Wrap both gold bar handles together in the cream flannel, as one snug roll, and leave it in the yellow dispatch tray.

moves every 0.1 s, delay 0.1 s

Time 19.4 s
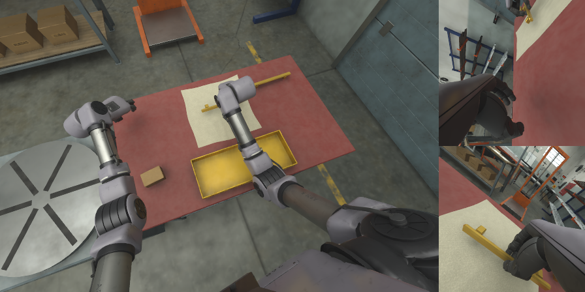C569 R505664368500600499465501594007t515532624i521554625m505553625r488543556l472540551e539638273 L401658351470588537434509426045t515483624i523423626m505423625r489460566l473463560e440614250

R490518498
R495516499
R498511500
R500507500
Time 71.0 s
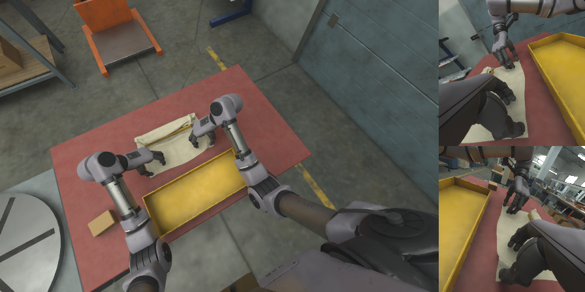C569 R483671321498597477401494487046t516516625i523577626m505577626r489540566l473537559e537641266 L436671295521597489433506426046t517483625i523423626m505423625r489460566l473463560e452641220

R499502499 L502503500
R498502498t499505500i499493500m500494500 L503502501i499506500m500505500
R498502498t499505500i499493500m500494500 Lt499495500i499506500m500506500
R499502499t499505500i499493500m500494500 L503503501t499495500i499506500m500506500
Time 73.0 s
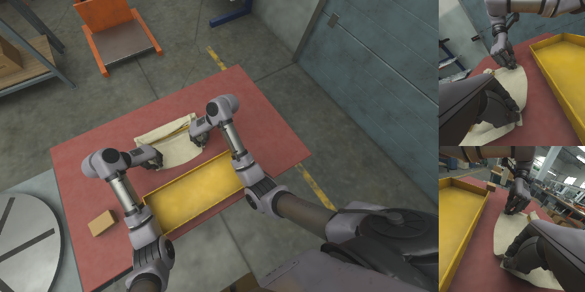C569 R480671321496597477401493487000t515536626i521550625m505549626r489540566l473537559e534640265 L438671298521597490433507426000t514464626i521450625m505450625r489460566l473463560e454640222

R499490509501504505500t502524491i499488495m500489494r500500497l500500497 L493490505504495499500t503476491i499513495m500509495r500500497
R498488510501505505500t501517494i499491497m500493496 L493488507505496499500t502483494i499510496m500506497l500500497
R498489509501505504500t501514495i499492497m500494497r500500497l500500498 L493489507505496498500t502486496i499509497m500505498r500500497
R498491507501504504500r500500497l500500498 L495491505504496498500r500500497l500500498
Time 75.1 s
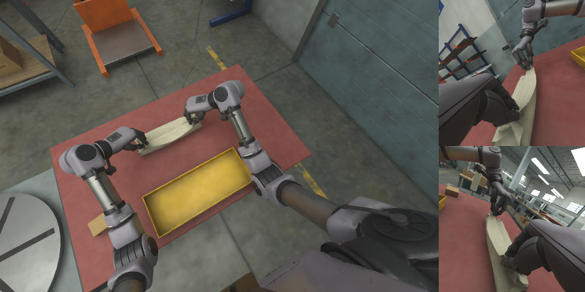C569 R471656342468594488405469510000t514536625i521550625m505549626r488543555l472540551e539638275 L425656318528594519454531417000t514462625i521449626m505450625r488457556l472460551e443637224

R483502532501502503500t503521493i499490496m500491495 L480503534t503479492i499513495m500508496
R484509531t503524491i499489495 L481509533501498500500t503477491i499514494m500509495
R486514527t503526490i499488495m500489494 L485513529501499500500t504475489i499515493m500510494
R488515523501501500500t503527490i499488495 L488515524i499515494
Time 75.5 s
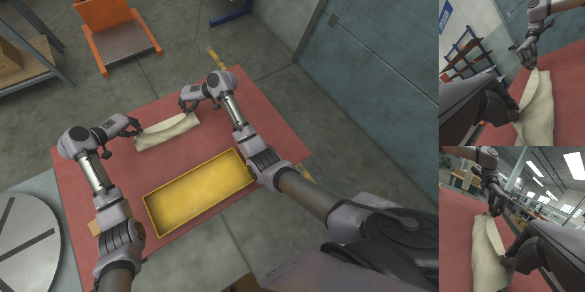C569 R464658356465593490407466512000t514536625i521549625m505548626r488543555l472540551e535630286 L417658332529593523457534416000t514462625i521449626m505450625r488457556l472460551e436628235

R490515518i499488495 L490515518t504475490
R492513515 L491513515
R495508510t504527489 L494509510
R498505506t503524491i499489495 L497505506t503477491i499513494m500509495
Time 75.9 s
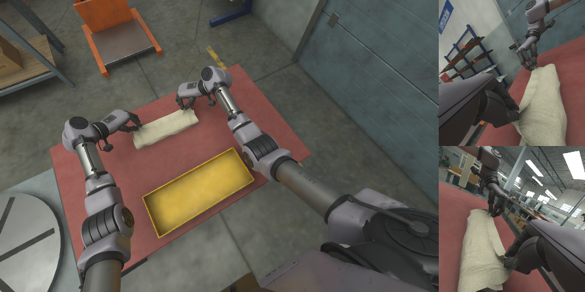C569 R460664363465593490407466512000t514536626i521549625m505548626r488543555l472540551e531621293 L413664340529593523457534417000t514462625i521449626m505450625r488457556l472460551e432617243

R499502502t502518494i499492497m500493496 Lt503479492i499512495m500508496
Rt502516496i499493498m500494497 Lt502485495i499509496m500505497
Lt502487496i499509497m500505498
Rt502516495
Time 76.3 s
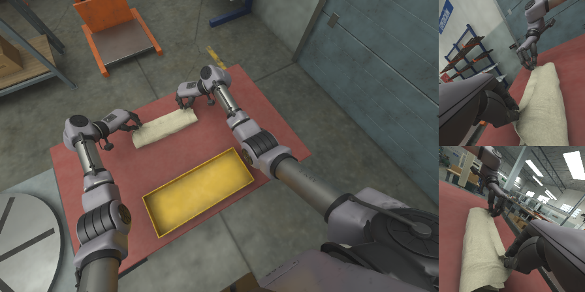C569 R459664364465593491407466512000t514536626i521550625m505549626r488543555l472540551e531619295 L413664341528593524457534416000t514462625i521449626m505450625r488457556l472460551e431614245

hold
hold
R499501502500501500500 L499501502500499501500
R499502503501502500500 L498501503500498501500
R498502505502504500500 L497502505501496502500
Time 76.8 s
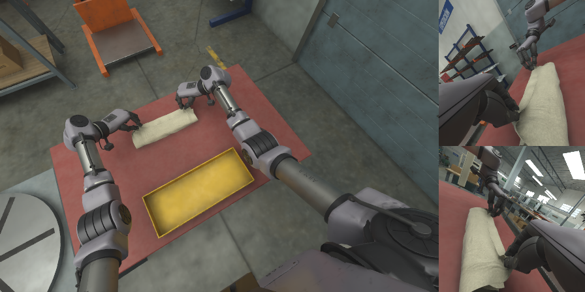C569 R459664364465593491407466513000t514537626i521550626m505549626r488543555l472540551e530619295 L412665341528593524457534416000t514462625i521449626m505450625r488457556l472460551e431614245

R497503505502504499500 L496503505501495502500
R498504506502503499500 L497505505
R498505506 L497505505500498501500
R498505505501501500500 L497504505
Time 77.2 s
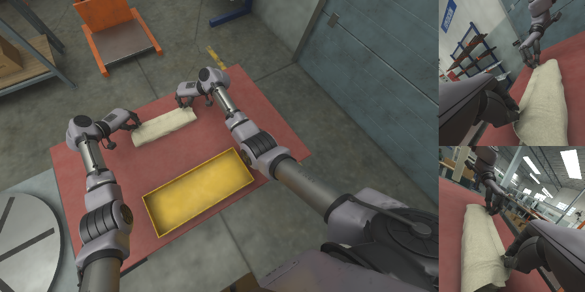C569 R458666367465594495407466517000t514537626i521550626m505549626r488543555l472540551e530619295 L411666343525593526461534414000t514462625i521449626m505450625r488457556l472460551e431614246

R499503503 L498504502
R500502501
L499501500
hold
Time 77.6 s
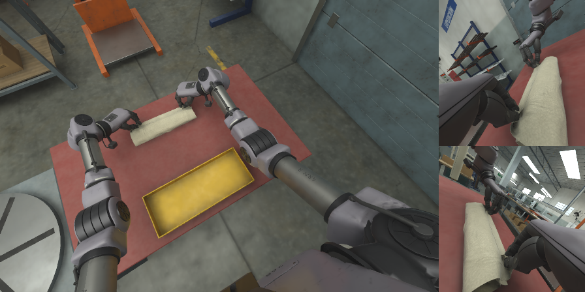C569 R458667368465594496407466517000t514537626i521550626m505549626r488543555l472540551e529617296 L410668344524594526462534414000t514462625i521449626m505450625r488457556l472460551e431612247

hold
hold
R500499500t502514495i499493497 L500499500i499508497m500504498
R500498500t501500500i501507502m500508501r500499502l500499502 L500498500t501501500i501493502m500490502r500501502l500501502
R501497500t500473502i503534504m500536503r500499505l500499504 L500497499t501528502i503466503m500464504r500503506l500501504
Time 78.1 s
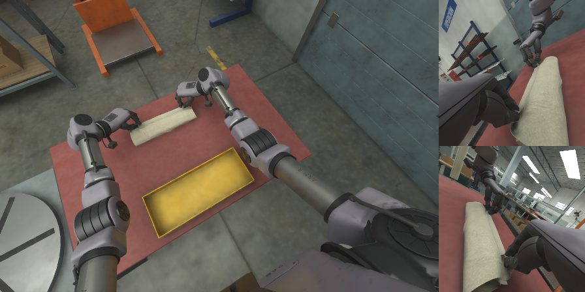C569 R458667368465594496407466517000t514537625i521550625m505549626r488543555l472540551e529617296 L410667344524594526462534414000t514462625i521449626m505450625r488457556l472460551e431612247

R501497500t501454499i504547501m500554500r500497508l501498508 L499497498t501546499i504453501m500452502r500502506l500501506
R502496500t500455497i504545497m500545498r500499506 L499496498t501546498i504454497m500455498r500503507l500500506
R503494500r500499505 L499495497t500528496r500501506l500501505
R504494500m500509497r500499504l500500502 L498494497m500489497r500500504
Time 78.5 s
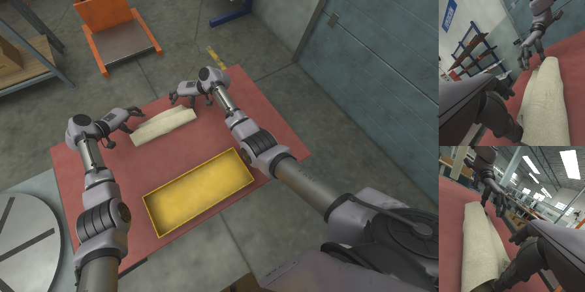C569 R458665368465594496407466517089t515495625i525597627m505600627r489541563l473538558e530618296 L410666344524594526462534414089t515505625i525403627m505401627r489460563l473461557e431613246

R504493500 L497493497
R505490501 L496490497
R506487502i500501500 L495487496
R507486501499500500500 L495486495
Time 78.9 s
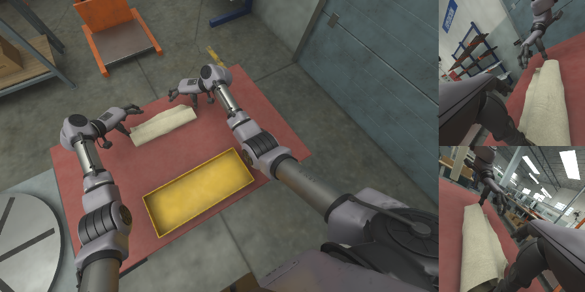C569 R460662368465594496407466517096t515489623i526604625m505605625r489540566l473538559e531619295 L408662342524594526462534414096t515511623i526396625m505395625r489460566l473462559e431615245

R506486500498501500500 L495486495500500499500
R504489498496502501500 L498489495498498496500
R502493496494503501500 L502494495496497494500
R499498494491504500500 L505498496495496492500
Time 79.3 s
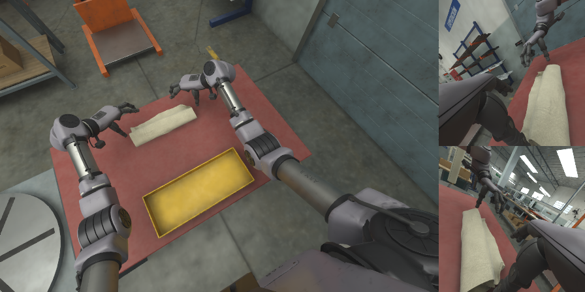C569 R463657368464593493408466520096t515489623i526603625m505605625r489540566l473538559e533621295 L407657340526593525465533413096t515511623i526396625m505395625r489460566l473462559e430617243

R497501492490505500500 L507500496495495491500
R496501491489505501500 L507501496495495491500
R497502491489505501500 L508502496495495491500
R497501492489505500500 L508502497494495491500
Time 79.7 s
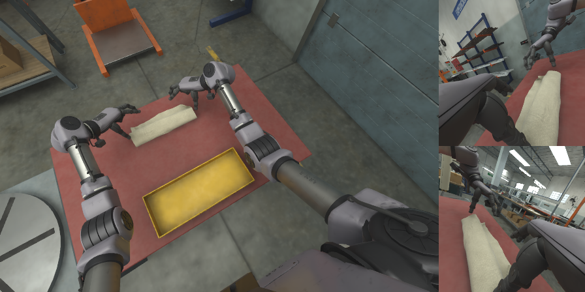C569 R462657365463591483410469530096t515489623i526603625m505605625r489540566l473538559e533622293 L410657338535591521473531409096t515511623i526396625m505395625r489460566l473462559e431618242

R496501491489505500500 L508502497494494491500
R497501491489506501500 L507501496494494491500
R498502491489506501500 L507501495494495491500
R497502491489505500500 L508502496494495491500
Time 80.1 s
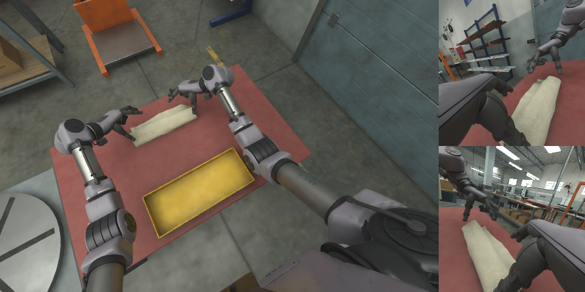C569 R460657360460587471413475543096t515489623i526603625m505605625r489540566l473538559e532623292 L414657336547587516486525404096t515511623i526396625m505395625r489460566l473462559e432621240

R496502492490505500500 L508502496495495491500
R497502491490505501500 L507501496495495491500
R498502490489505501500 L507502496494495491500
R497502491489505500500 L507502496494495491500
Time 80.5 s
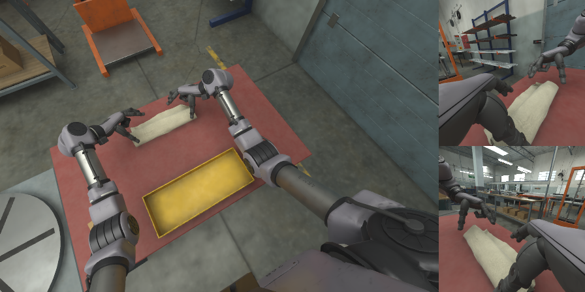C569 R459658356457581461417482553096t515489623i526603625m505605625r489540566l473538559e532625290 L417658334557581513496518402096t515511623i526396625m505395625r489460566l473462559e433623239

R497501493491505500500 L507501497495495491500
R498501494493504500500 L505501497497496494500
R499501495495502500500 L503501498498498496500
L502501499499499498500
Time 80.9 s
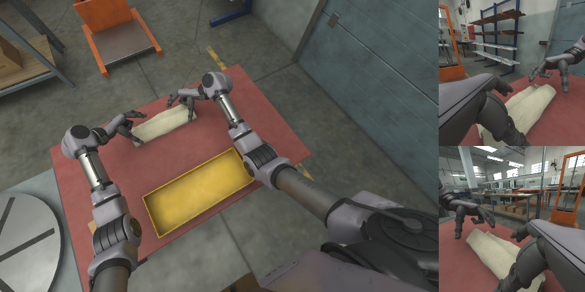C569 R458658353454576454421489560096t515489623i526603625m505605625r489540566l473538559e532627288 L420658333564576511504512401096t515511623i526396625m505395625r489460566l473462559e434625237

R499500500
hold
hold
R500507502500500501500t500506501i500499500m500498500 L499506500t500495501i500501500m500501500
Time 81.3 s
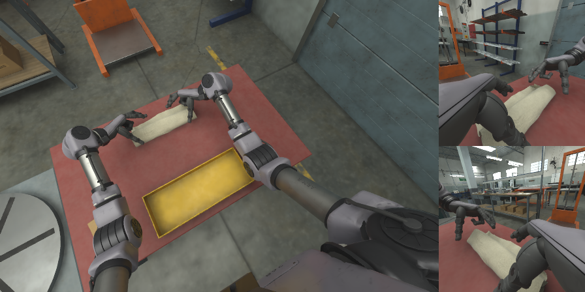C569 R457658352454575453421490560096t515489623i526603625m505605625r489540566l473538559e532627288 L421658333565575511505511401096t515511623i526396625m505395625r489460566l473462559e434625237

R501514503t500509501i500496500m500494500 L498514500500499500500t500491501i500505500m500505500
R501521503t500512501i499493500m500491500 L497521500t500489501i499508500m500508500
R500523502t500511500i499493499m500489500 L498523500t500489500i499509499m500511500
R500520501t500511500m500489500 L499520500t500489500i499509500m500511500
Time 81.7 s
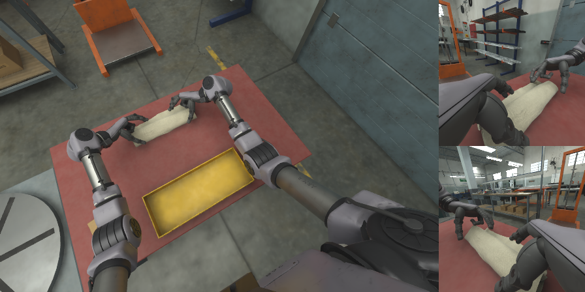C569 R458665353454575453421489560083t515499624i525596627m505598625r489540566l473538559e533626289 L420665333565575512506511401084t515501625i525404626m505401625r489460566l473462559e434625237

R500515500t500511500i500495499m500489500 L500515500t500489500i499510500m500511500
R501511500t500511500i499493500m500489500 L500510500t500489500i499510500m500511500
R500506500t500512500i499490500m500489500 L501507500t500488500i499511500m500511500
Rt500511500i499489500m500489500 L501503500t500489500i499512500m500511500
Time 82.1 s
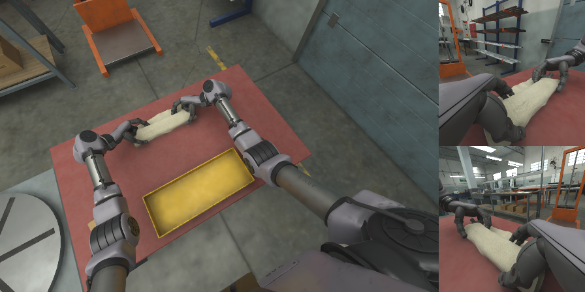C569 R457670353453575453421489560060t515512624i524588626m505585625r489540566l473538559e532625290 L420670333565575512506511401059t515489625i524414625m505415625r489460566l473462559e433624238

Rt500510500i499489500m500488500 Lt500490500i499508500m500511500
Rt500498500i500501500m500488500 Lt499502500i500500499m500512500
Rm500488500 Lm500512500
Rt500507499i500497500m500497499r500500499l500500499 Lt499500499m500504499
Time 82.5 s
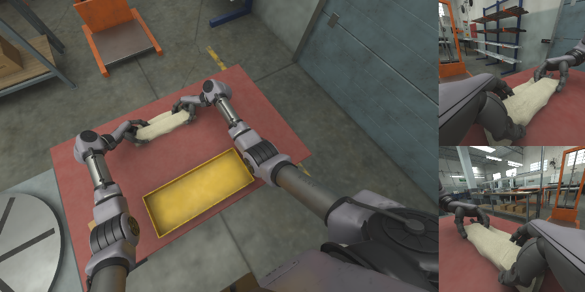C569 R457670354453575453421489560055t516511625i524586626m505576626r489540566l473538559e532625290 L420670333565575512506511401054t516489625i524416625m505424626r489460566l473462559e433624238

Rt500518498i499492500m500495497r500500497l500500497 Lt499490499i500504501m500504498r500500499l500500499
Rt500526496i499488499m500492496 Lt500480497i499509500m500507496r500500497l500500497
Rt500524496i499489499m500489496r500500497 Lt500475496i499512500m500511496
Rt500523496m500488497r500500497l500500498 Lm500512496r500500497
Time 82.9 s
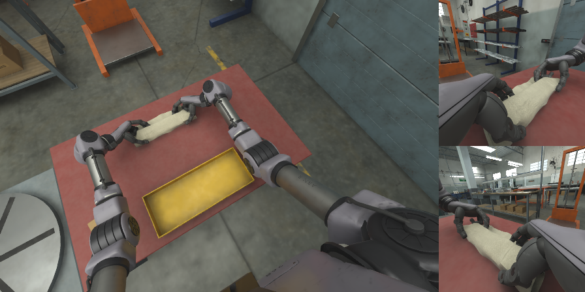C569 R457670353453575453421489560052t516513624i524584625m505576625r489540564l473538557e532625290 L420671333565575512506511401053t516489624i524417625m505425626r489460564l473462557e433624238

Rt500523496i499488499r500500497l500500498 Lt500476496r500500497l500500498
Rr500500497l500500498 Li499512499m500513496l500500498
Rr500500497l500500498 Lr500500497l500500498
Rl500501498 Lr500499497l500499498
Rr500501497l500501498 Ll500499498
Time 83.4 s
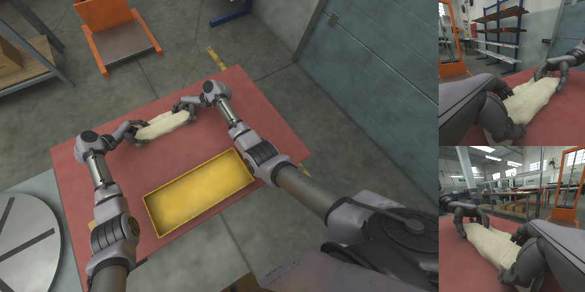C569 R457670353453575453421489561051t518514624i524584625m505576625r489540560l473538554e532625290 L420670333565575512506511401051t518487624i524417625m505425626r489460560l473462555e433624238

Rl500501498 Lr500499497l500499498
Rl500501498 Lr500499498l500499498
Rr500501499 Ll500499498
Rl500501499 Lr500499499
R501499499r500502499 L500499499
R501496499 L500496499
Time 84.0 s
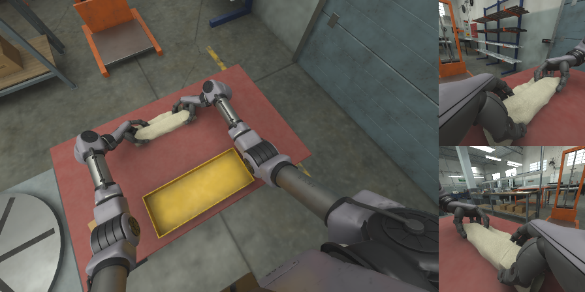C569 R457670353453575453421489561051t518514624i524584625m505576625r488542556l472540551e532625290 L420670333565575512507511401051t519487624i524417625m505425625r488458556l472460551e433624238

R501492500 L500492499
R501488500m500487497 L500487499
R500482501t499523496 L499481500t498477496
R500478501 L499478500
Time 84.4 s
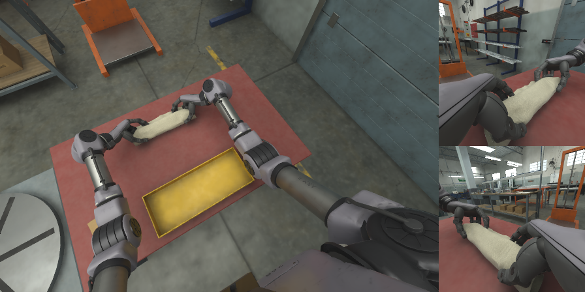C569 R458667353453575453421489561051t518514624i524583625m505576625r488543556l472540551e532626289 L420667333565575512507511401051t519487624i524418625m505425625r488457556l472460551e434625237

R500477501 L499477501
R500478501 L499478500m500514496
R500482501 L499482500
R500486501 L499487500
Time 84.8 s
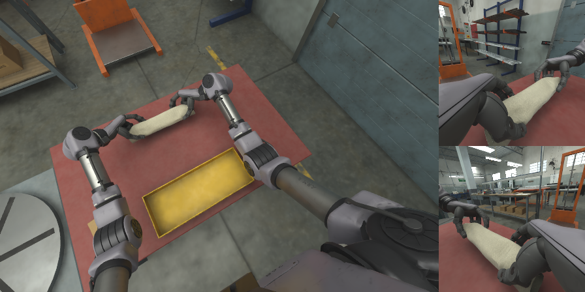C569 R457658353453575453421489561051t518514624i524583625m505577625r488543556l472540551e532626288 L420658333565575512507511401051t519487624i524417625m505425625r488457556l472460551e434625236

L500492500
R501496501
hold
R500498501 L499498500
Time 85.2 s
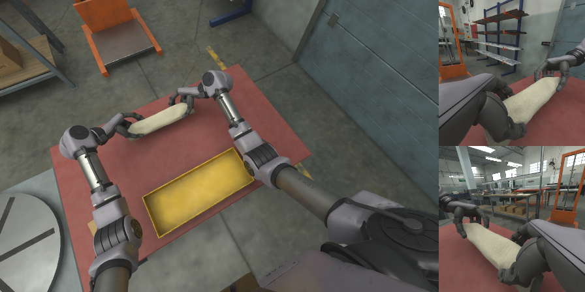C569 R458656353453575453421489561051t518514625i524583625m505577625r488543556l472540551e532626288 L420656333565575512507511401051t519487624i524417625m505425625r488457556l472460551e434626236

hold
hold
hold
hold
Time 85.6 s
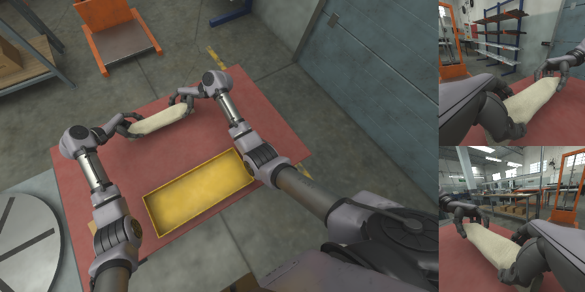C569 R457656353453575453421489561051t518514625i524583625m505577625r488543556l472540551e532626288 L420656333565575512507511401051t519487624i524417625m505425625r488457556l472460551e434626236

hold
hold
hold
hold
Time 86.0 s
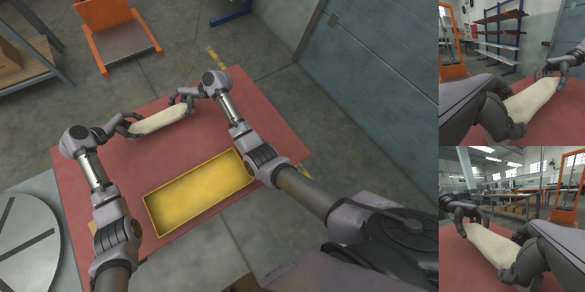C569 R457656353453575453421489561051t518514625i524583625m505577625r488543556l472540551e532626288 L420656333565575512507511401051t519487624i524417625m505425625r488457556l472460551e434626236

hold
hold
hold
hold
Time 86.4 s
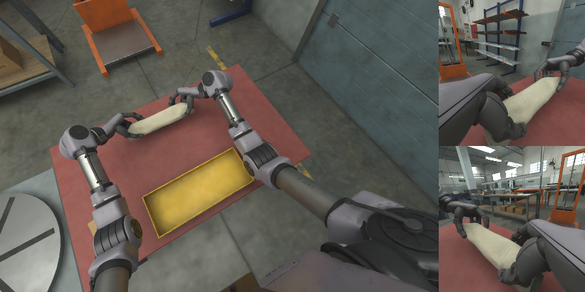C569 R457656353453575453421489561051t518514625i524583625m505577625r488543556l472540551e532626288 L420656333565575512507511401051t519487624i524417625m505425625r488457556l472460551e434626236

hold
hold
R503495496499499500500 L502495495499501500500
R507492490498499499500 L506492489498501499500
